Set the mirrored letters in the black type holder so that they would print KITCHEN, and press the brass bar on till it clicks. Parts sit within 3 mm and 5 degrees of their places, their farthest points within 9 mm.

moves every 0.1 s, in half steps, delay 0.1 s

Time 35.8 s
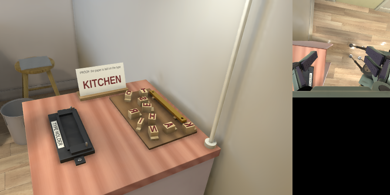C531 R434558300511597476419495441120e385550375

hold
B504502502
B513507506
B526515512
B538522518
B547528523
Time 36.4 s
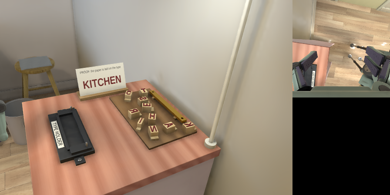C531 R439557308512597477420495440120e387550381

B553531526
B555532527
B552530525
B546527522
B537521518
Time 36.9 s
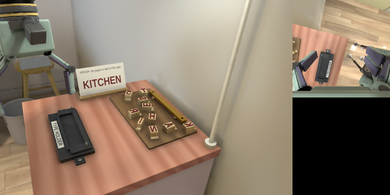C531 R455558344513597478426495433120e397550411

B526515513
B512507506
hold
hold
hold
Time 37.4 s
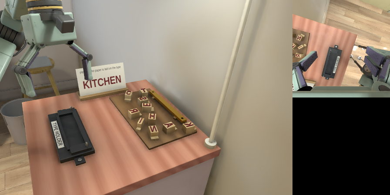C531 R460558357514597478428495431120e400550425

hold
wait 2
E500501
E492514
E477538
E462562
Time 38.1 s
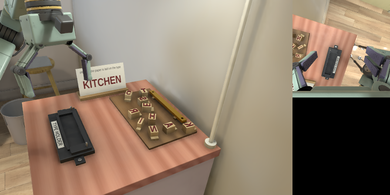C531 R459558356514597478428495430120e400550424

E456571
E465556
hold
hold
hold
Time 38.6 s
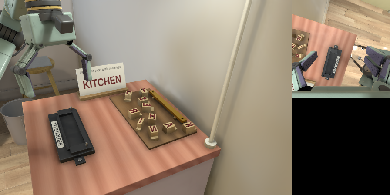C531 R460558356514597478428495430120e400550424

hold
hold
hold
R506504512
R515506526502498497500
R528512550505490486500
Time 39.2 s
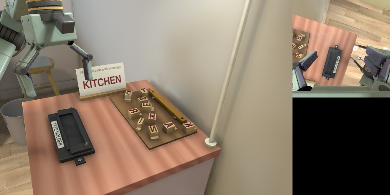C531 R461558359515597479429496430120e400551425

R538516567511482475500
R544520579513474465500
R549520585515470456500
R551520589512466449500
R549518588511468448500
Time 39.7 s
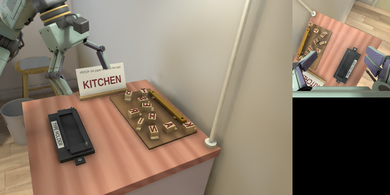C531 R471563377543590493446520418120e391558429

R549518588509470447500
R549520588506470448500
R549518585505476452500
R543516576504482461500
R532512558501490476500
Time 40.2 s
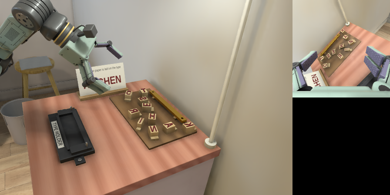C531 R484567399576564512480541411120e375576434

R520510540499494487500
R510504520501498496500
hold
hold
hold
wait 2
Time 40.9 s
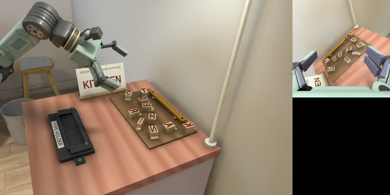C531 R487569406581557515487543410120e373584435

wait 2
R515506496496498502460
R535514493488492503460
R556524491467476511460
R566528491447458515460
R567528490436446520460
R560526489433438523460
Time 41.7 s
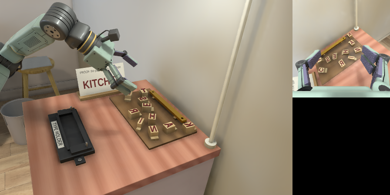C531 R497573404574566514500522402102e384578435

R556524491436432523460
R556524491441428523460
R556524491447426525467e593462474
R556524491451424526500
R557526490455420527500
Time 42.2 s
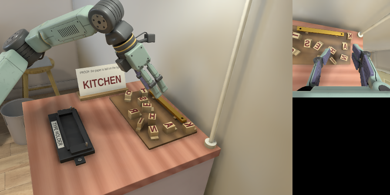C531 R514580402547588509563474427051e412563429

R556526491460416528500
R556526491466414530500
R555526493472414529500
R555530493479414529500
R558536495483414530500
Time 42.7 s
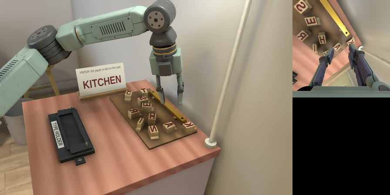C531 R527587400520598504598480492041e432558418

R565552496489432525500
R566566498495454516500
R546564499500478507500
R523548502
R508526503
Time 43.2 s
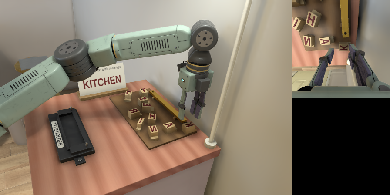C531 R542601398499600500590501544041e455564403

hold
hold
R500500500
hold
R502506501
R502512501
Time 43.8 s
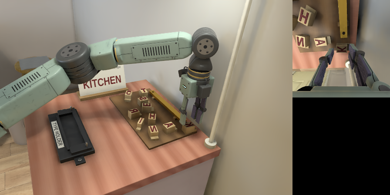C531 R543603399500600500590500543041e455564404

R502524501
R500528500
R500528500
R500518500
R500508500
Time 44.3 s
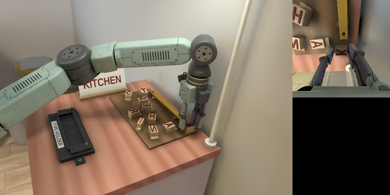C531 R543608399500600500590500543041e455567406

R500502500
hold
R500500500500500500486
hold
hold
hold
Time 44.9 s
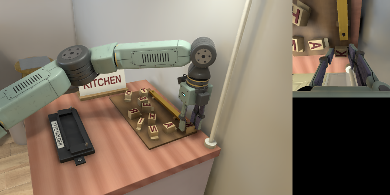C531 R543610399500600500590500543038e455567406

hold
hold
R500492500500500500494
R500476500
R490454497
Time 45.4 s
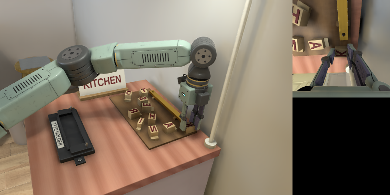C531 R543609399500600500590500543033e455566405

R473434493
R448434487
R424452479e439474542
R406476476499498502500
R399492473
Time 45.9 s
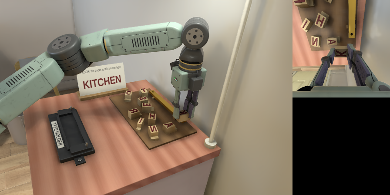C531 R531595395501600501590499543033e443559413

R397498472
R395500470
R397500472498498503500
R396500473
R396500473499498502500e420498528
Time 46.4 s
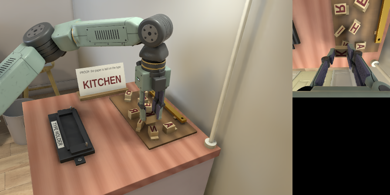C531 R504595388501600501589499545033e421555423

R397500472499498502500e422502525
R397502472e424500519
R397502472498498503500e424502516
R397502472e423504513
R394502472499498502500e423508510
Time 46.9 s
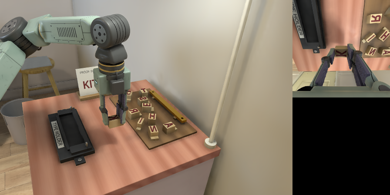C531 R481595382501600501589499546033e405555427

R400512474499498502500e427512508
R413528476e436520510
R434540482e453524510
R463540490
R486530495
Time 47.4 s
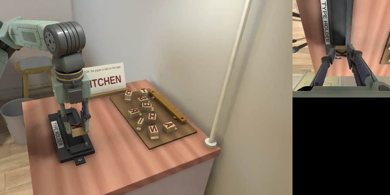C531 R457600376501600501588499547033e387559429

R497516498
hold
hold
R500502500
R500508500
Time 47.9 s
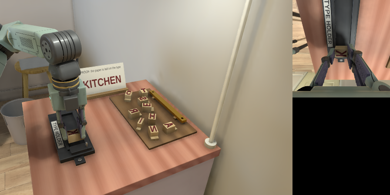C531 R456603375500600500588500547033e386560430

R500512500
R501512498
R501512498
R501512498
R501512498
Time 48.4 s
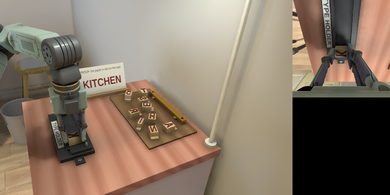C531 R456606375500600500588500547033e386561430

R502510497
R501508496
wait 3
R500500500500500500500
hold
hold
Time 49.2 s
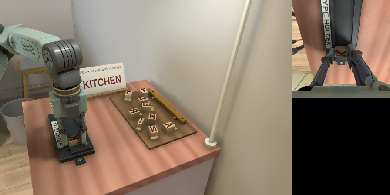C531 R456608375500600501588500547033e386561430

hold
R501500498500500500510
R501500498500500500509
hold
hold
R500498500
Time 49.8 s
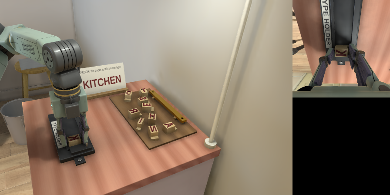C531 R456608374500600501588500547042e387561430

R501486498498500499500
R507472500498502499500
R525458513500514500500
R545454526500532500500
R558464533500558500500
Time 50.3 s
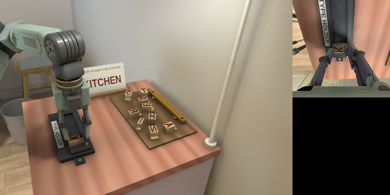C531 R459602376500600500591500541042e388560430

R560482534500578500500
R556496531500586500500e551526508
R553500529501588498500e533504499
R552500528501590498500e530498497
R552500528501590498500e531498495
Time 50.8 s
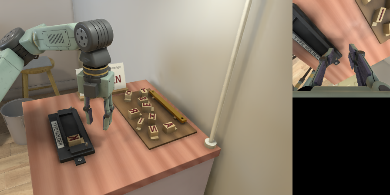C531 R474598384500600499596500472042e401565431

R553502529501588498500e532504496
R550502529501590498500e529498494
R550500529501590498500e531500495
R552500528501588498500e529492491
R553502529501590498500e530498492
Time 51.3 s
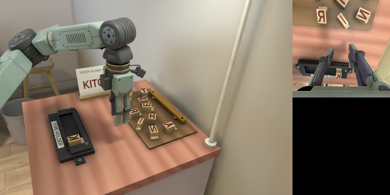C531 R489598392499600500540500408042e411564430

R553502529501588498500e539512494
R556508531500586497500e539512494
R556516531500576500500e534502490
R543522526501552498500e525502493
R525524513501524498500
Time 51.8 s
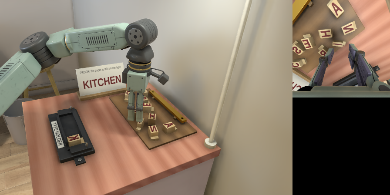C531 R501600399499600500477499403042e419566428

R511518505
hold
hold
hold
hold
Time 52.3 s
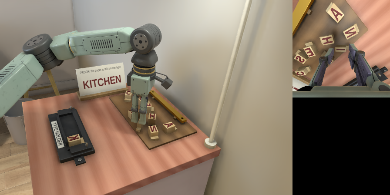C531 R504603401500600500472500404042e421567428

hold
R499498502
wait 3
R500506500
R502514501
R502524501
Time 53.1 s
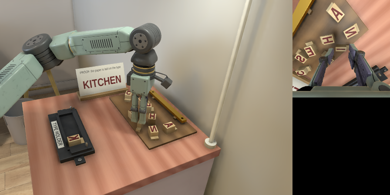C531 R503603401500600500472500404042e421567428

R500530500500502500500
R500526500
R500518500500500500485
hold
R499504502
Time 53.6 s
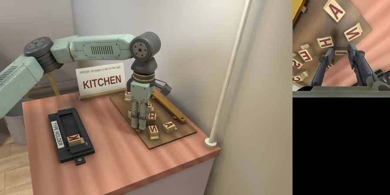C531 R504610401500600500471500404040e420570429

hold
R500500500
hold
R500498500
R500484500
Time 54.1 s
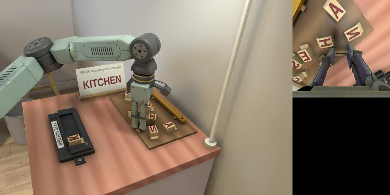C531 R504610401500600500471500404033e420570429

R496466499500498500500
R482444491500490500500
R463430486500474500500
R447440478500448500500
R437464474500424500500
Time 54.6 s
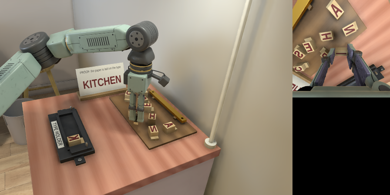C531 R500600400500600500479500402033e418564428

R437486474499410502500
R439496475499408502500
R442500475499408502500e447484501
R442500475497408500500e449492502
R441500476497408500500e454502506
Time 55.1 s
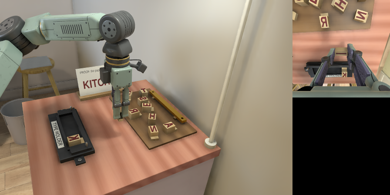C531 R484595393500600501552500414033e403555427

R441500476499410502500e454498501
R441500476499408502500e458506504
R441500476499406502500e451494496
R441502476499406502500e452498497
R441506476499410502500e447490491
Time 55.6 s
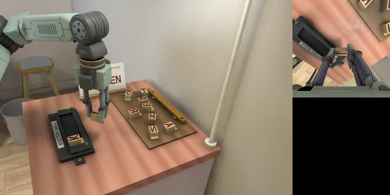C531 R469595387501600500598499480033e390554427

R437518474499414502500e448504497
R437528474499426502500e445504494
R456536482499452502500e458506496
R479534492499480502500e478504499
R495522496
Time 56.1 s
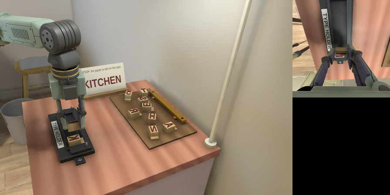C531 R454601381500600500589500546033e376555426

R498510499500498500500
hold
hold
hold
R503504500
